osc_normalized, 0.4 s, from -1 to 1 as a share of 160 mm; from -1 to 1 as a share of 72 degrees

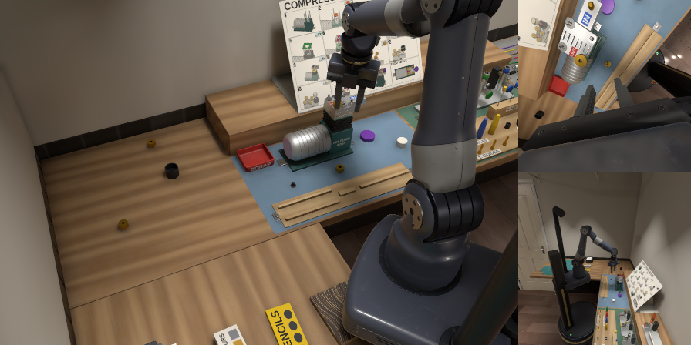R 333 -289 218, 1 0 -100, -99 -15 -1, 37. Base. Camera 79 685 964, 32 -63 -71, -89 -46 1

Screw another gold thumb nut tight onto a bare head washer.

[-0.044, 0.051, -0.308, 0.000, 0.000, 0.351, 0.32, 0.000, 0.000, 0.000]
